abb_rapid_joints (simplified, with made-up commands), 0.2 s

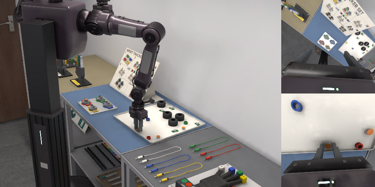R joints 37 88 -116 108 -12 -19 -56, 133 -423 21, 0 0 -100, -49 -87 0, 29. L joints 152 -4 -131 95 -36 58 -164, 439 -49 501, 0 0 -100, 0 -100 0, 110. Torso joints 857. Base. Camera -1491 -1171 971, 84 38 -38, 41 -91 0
T_ROB_R: MoveAbsJ [37.4,88.3,-115.9,108.5,-12.1,-19.5,-56.1], v10, fine, tool0;
T_ROB_R: g_MoveTo 29.0;
T_ROB_L: MoveAbsJ [152.4,-4.4,-130.7,94.9,-35.7,58.2,-164.5], v10, fine, tool0;
T_ROB_L: g_MoveTo 110.0;
Set_torso [857.1];
Set_base [0.0,0.0,0.0];

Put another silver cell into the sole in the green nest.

T_ROB_R: MoveAbsJ [37.5,88.3,-115.8,108.5,-12.4,-19.4,-56.0], v10, fine, tool0;
T_ROB_R: g_MoveTo 0.0;
T_ROB_L: MoveAbsJ [152.3,-4.5,-130.7,94.8,-35.7,58.2,-164.5], v10, fine, tool0;
Set_base [0.0,-0.1,0.0];
